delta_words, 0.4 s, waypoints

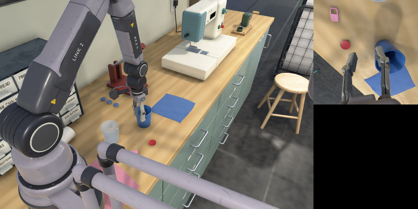R -69 575 646, 0 100 0, -63 0 78, 34. Camera 684, 0 63 78, 100 0 0

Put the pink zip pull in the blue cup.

R left 16 down 30 near 87 cw 3
